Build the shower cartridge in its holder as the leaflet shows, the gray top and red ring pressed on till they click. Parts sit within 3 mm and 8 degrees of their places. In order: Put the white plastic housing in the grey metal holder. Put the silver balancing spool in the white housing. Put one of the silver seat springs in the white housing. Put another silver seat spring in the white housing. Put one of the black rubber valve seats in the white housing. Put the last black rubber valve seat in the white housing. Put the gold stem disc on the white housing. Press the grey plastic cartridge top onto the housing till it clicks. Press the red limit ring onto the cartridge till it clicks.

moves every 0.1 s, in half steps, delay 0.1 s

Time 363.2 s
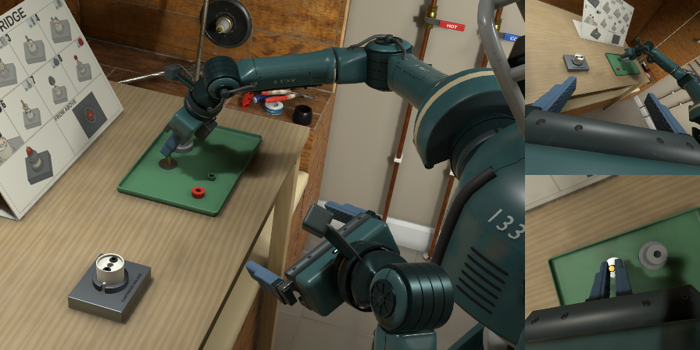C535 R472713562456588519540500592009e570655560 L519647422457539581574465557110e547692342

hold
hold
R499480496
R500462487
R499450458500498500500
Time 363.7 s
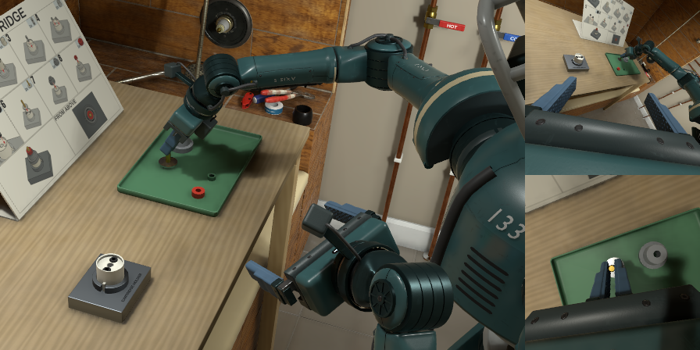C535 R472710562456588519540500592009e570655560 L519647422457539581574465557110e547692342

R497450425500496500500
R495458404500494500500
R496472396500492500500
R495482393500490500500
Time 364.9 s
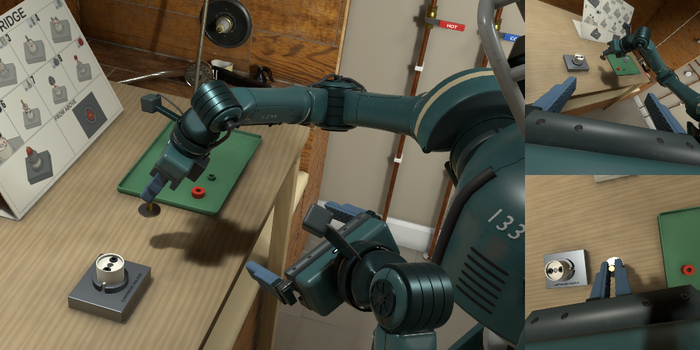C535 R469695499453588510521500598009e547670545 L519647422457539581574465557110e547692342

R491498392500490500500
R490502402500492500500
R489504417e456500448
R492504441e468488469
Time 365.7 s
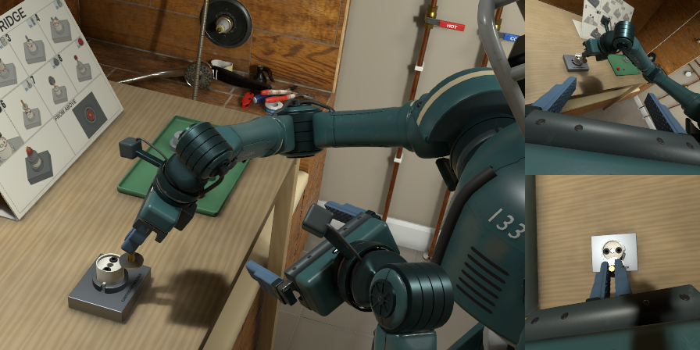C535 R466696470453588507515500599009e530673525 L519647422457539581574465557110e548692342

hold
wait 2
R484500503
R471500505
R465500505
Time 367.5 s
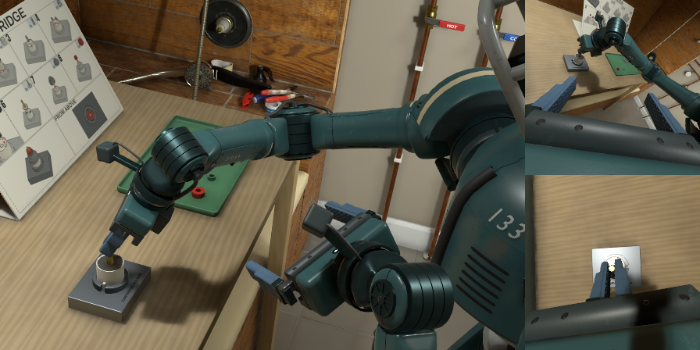C535 R458699471452588507514500599014e529673524 L519647422457539581574465557110e548692342

R500500500500500500500
hold
R502494501
R508478501
R515462507
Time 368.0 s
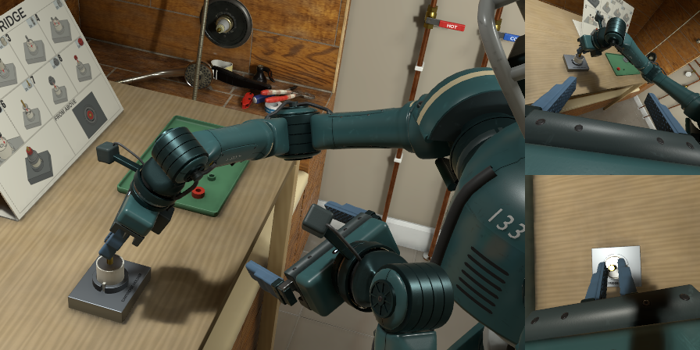C535 R458698472453588507514500599018e529672524 L519647422457539581574465557110e548692342

R521454532
R524460562500502500506
R520482588500506500500
R517504602500510500511
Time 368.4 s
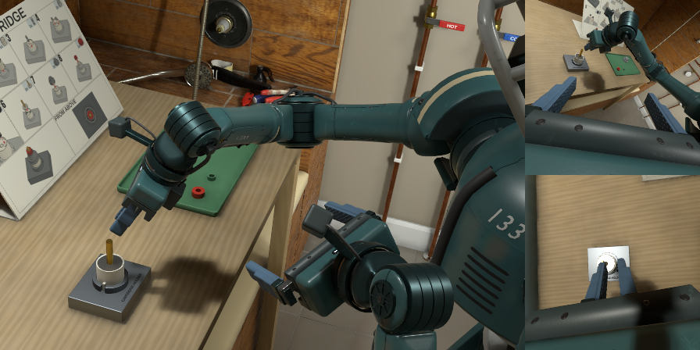C535 R462690478452588507515500599018e531669529 L519647422457539581575465557110e548692342

R516514606500510500500
R514514605500510500515
R514514607500512500500
R514516607500512500505
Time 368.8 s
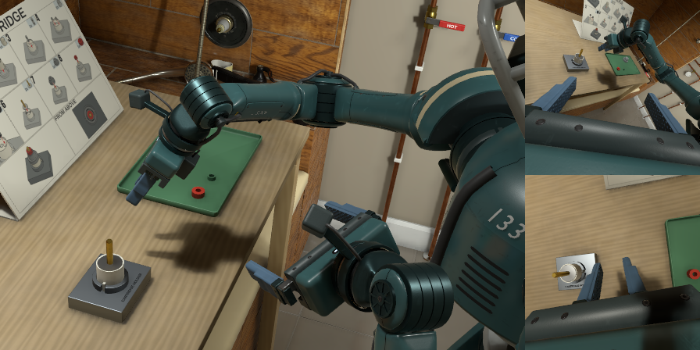C535 R466692503453587511523500597035e547665547 L519647422457539581575465557110e548692342

R516516608500510500500
R516514606500510500505
R514514605500512500500
R514516605500512500506
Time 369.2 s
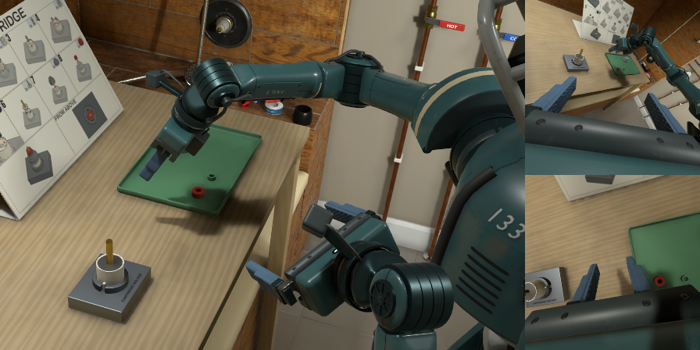C535 R469695523453587514529500596045e557661554 L519647422457539581575465557110e548692342

R516516608500512500500
R516514606500512500505
R516514606500512500500
R516516606500510500500
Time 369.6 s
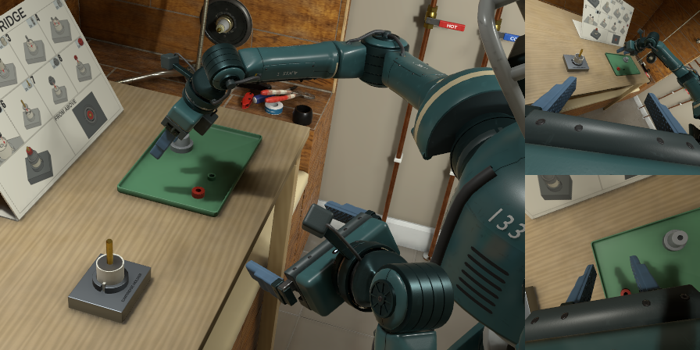C535 R473699549455587518539501592056e570650561 L519647422457539581574465557110e548692342

R514520605502510501500
R514524599503510499500
R513528588
R511530571500502500500
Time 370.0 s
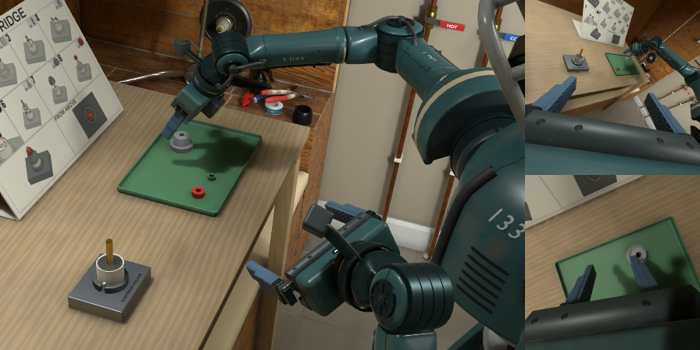C535 R475703569457587522545500589056e573647562 L519647422457539581574465557110e548692342

R507530544
R502524520
R501514504
hold
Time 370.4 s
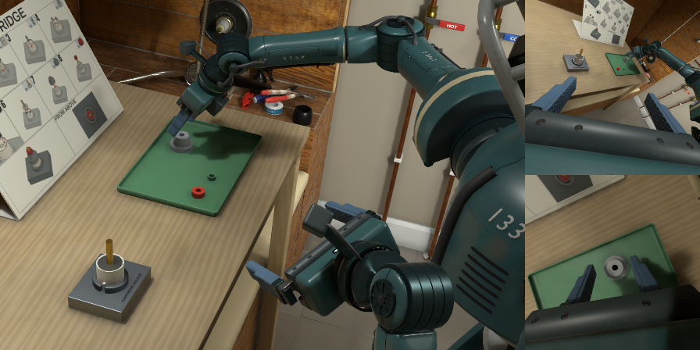C535 R477709579457587522545500589056e574647562 L519647422457539581574465557110e548692342

hold
hold
R500508500500500500495
R500518500500500500489
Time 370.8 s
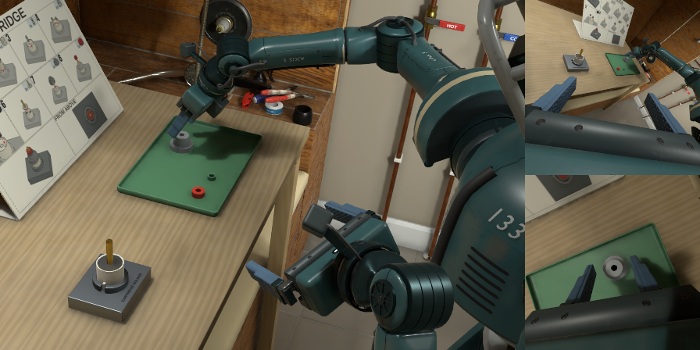C535 R477710579457587522545500589051e574647562 L519647422457539581574465557110e548692342

R500524500
R500524500500500500496
R501522498
R501518498
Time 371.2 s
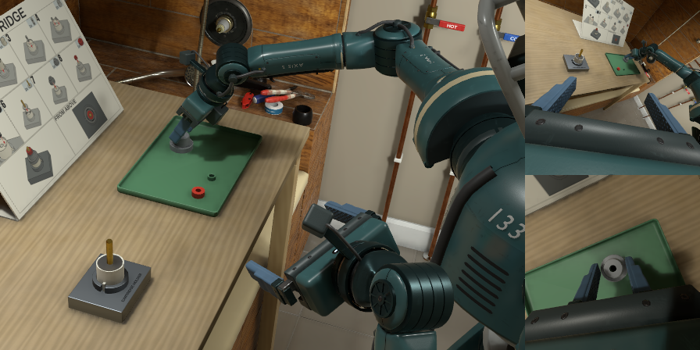C535 R477715579457587522546500589041e573649562 L519647422457539581574465557110e548692342

R500510500
R500504500
R500502500
R500502500500500500479
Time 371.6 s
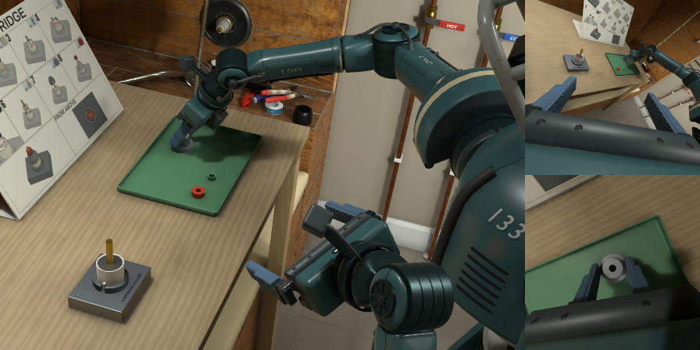C535 R477716579457587522546500589041e573650561 L519647422457539581574465557110e548692342

hold
hold
hold
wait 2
R501480498
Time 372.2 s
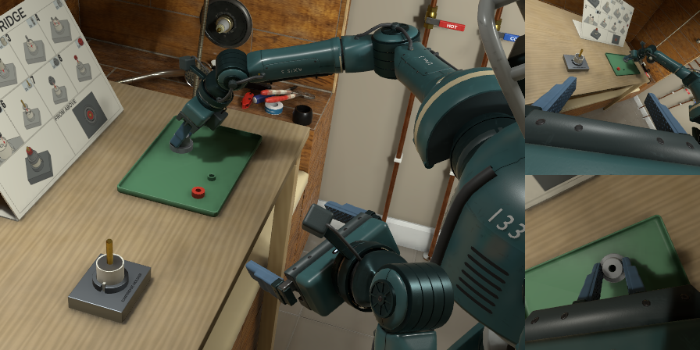C535 R477716579457587522546500589033e573650561 L519647422457539581574465557110e548692342

R500458494
R497434476
R496426453500498500500
R494430429500494500500
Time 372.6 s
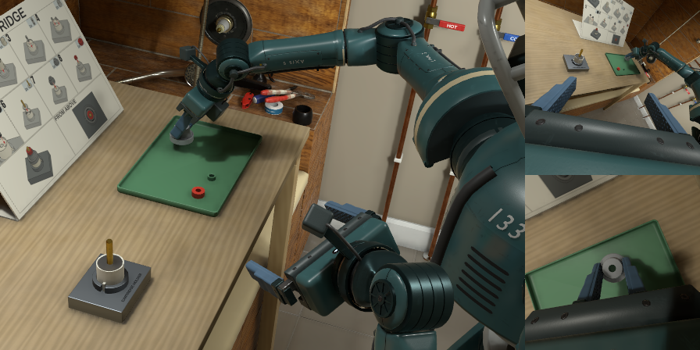C535 R476706575457587522545500589033e575645562 L519647422457539581574465557110e548692342

R492448409500490500500
R490466400500490500500
R491476396498490499500
R490482394498488499500
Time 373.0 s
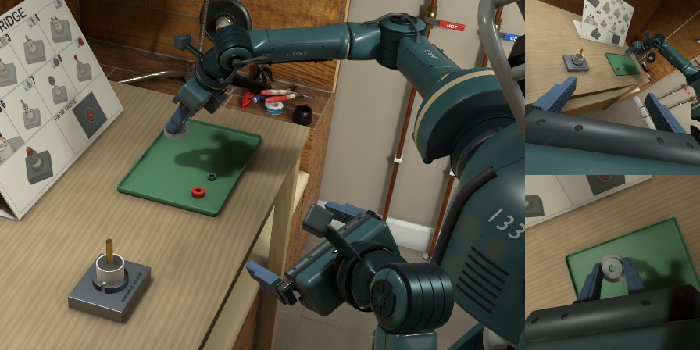C535 R475696556455587520540500592033e572648561 L519647422457539581574465557110e548692342

R491484392500488500500
R491486392500490500500
R491486392500490500500
R490486394500488500500e446536472
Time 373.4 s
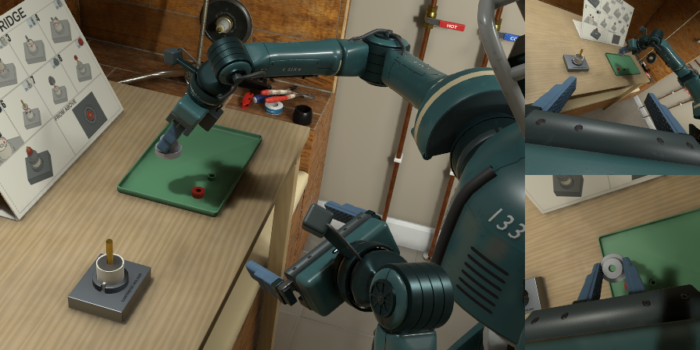C535 R473693536454587516533500594033e566654559 L519647422457539581574465557110e548692342

R492484394500488500500
R492484394498490499500
R491486392498490499500
R491486392500488500500
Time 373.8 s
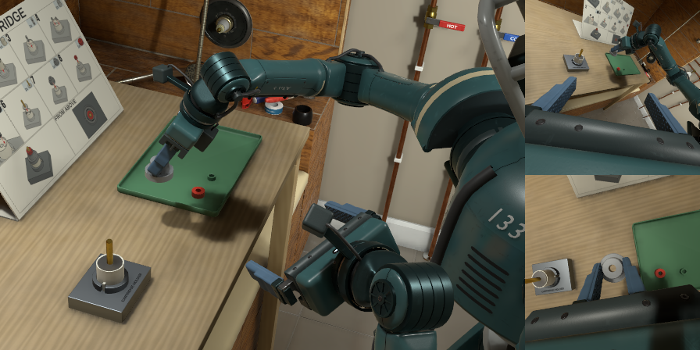C535 R472689510453588512524500597033e550664549 L519647422457539581574465557110e548692342

R491488392500488500500
R488492393500490500500
R485496396500492500500
R485500405500494500500
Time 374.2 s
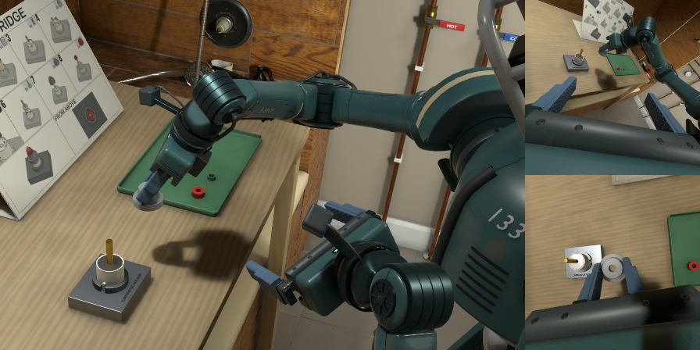C535 R469687487452588508516500599033e535668535 L519647422457539581574465557110e548692342

R487504418e454496447
R490504440499498502500e468484469
R493502464
R497502484
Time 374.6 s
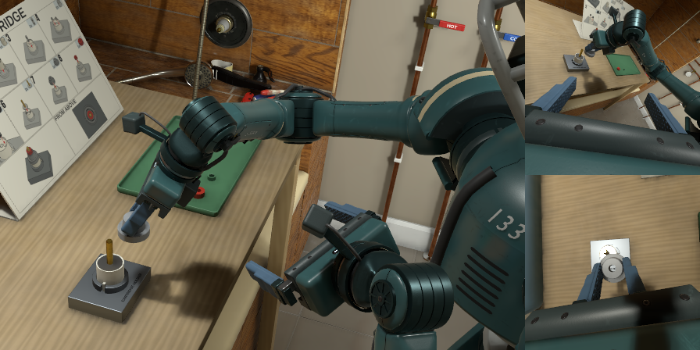C535 R467687472452587507514500599033e529667528 L519647422457539581574465557110e547692342

hold
R500500500
R500500500
R498500499
R485500501
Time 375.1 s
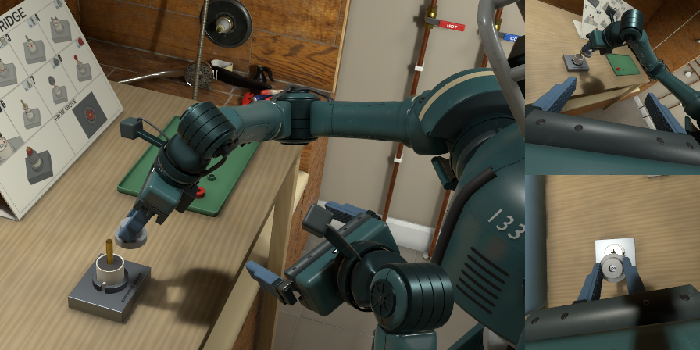C535 R466688470452587507514500599033e528667526 L519647422457539581574465557110e547692342

R471500505
R467502506
R469504505
R478506503
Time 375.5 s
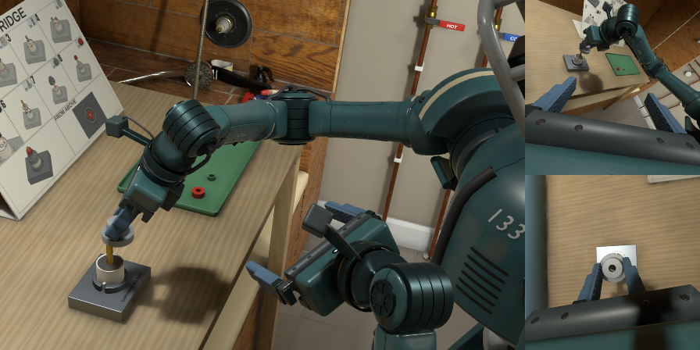C535 R460688471452587507514500599033e526666525 L519647422457539581574465557110e547692342

R487508502
R496510501
R500512500
R500518500
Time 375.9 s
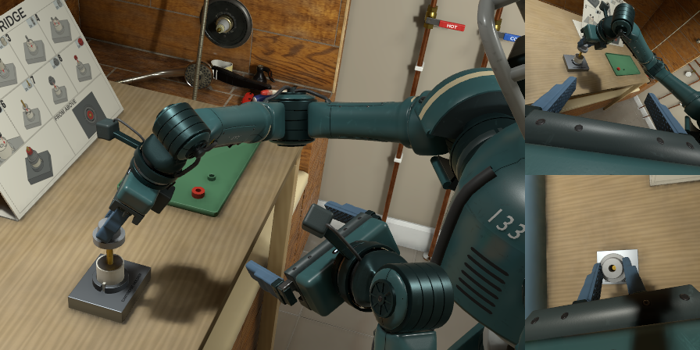C535 R458690471452587507514500599033e526667524 L519647422457539581574465557110e547692342

R500522500
R500520500
R500514500
R500508500
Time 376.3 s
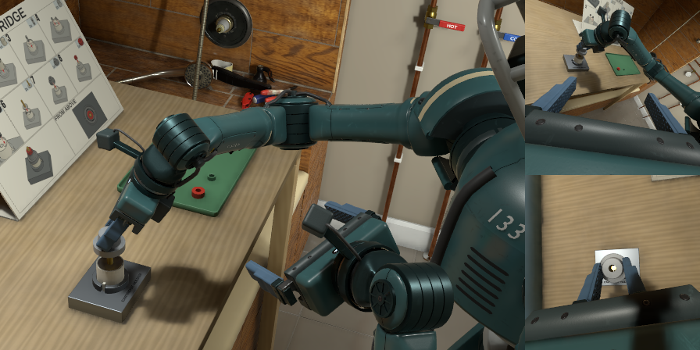C535 R458694471452587507514500599033e527668525 L519647422457539581574465557110e547692342

hold
hold
R500512500
R500524500
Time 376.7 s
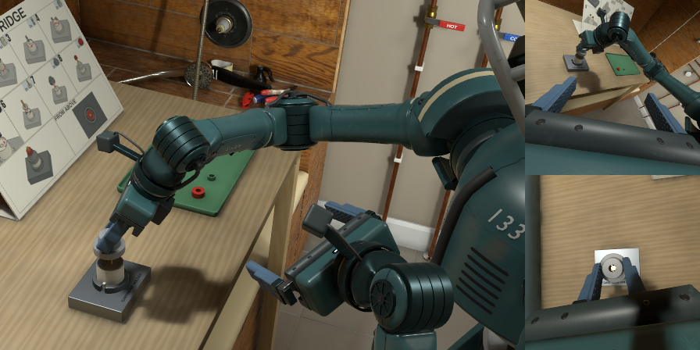C535 R458695471452587507514500599033e527669525 L519647422457539581574465557110e547692342

R500530500
R500526500
R502524501
R500520500
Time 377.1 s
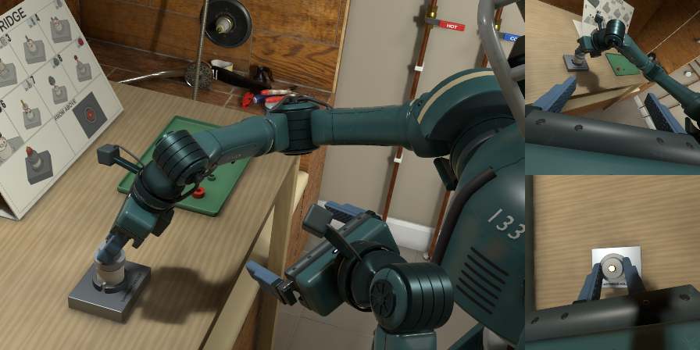C535 R458701471452587507514500599033e529672525 L519647422457539581574465557110e547692342

R500518500
R500518500
R500518500
R500524500
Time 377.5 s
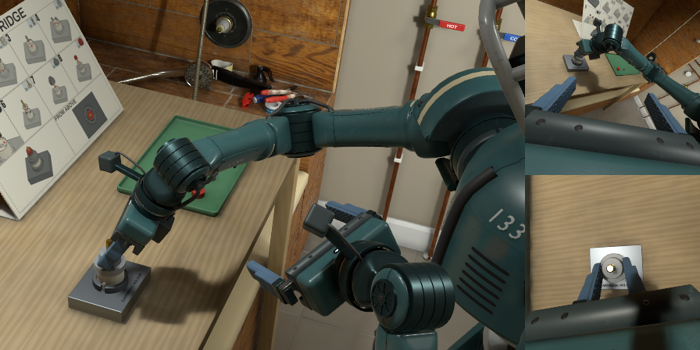C535 R458703471451587507514501599033e530672525 L519647422457539581575465557110e548692342

R500528500
R500530500501500496500
hold
hold
R500516500
